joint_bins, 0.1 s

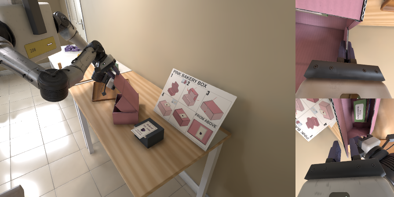R joints 67 14 -81 112 36 -93 -14, 481 56 1045, 55 15 -82, -79 -21 -57, 27. L joints 26 29 -63 114 -22 -87 77, 494 134 919, 84 22 -50, -24 97 2, 2. Torso joints 500. Base. Camera 876 -779 1449, -20 82 -53, 97 24 0

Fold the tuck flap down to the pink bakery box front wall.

127 128 127 125 127 131 127 54 128 128 128 128 128 128 128 1 128 128 128 128
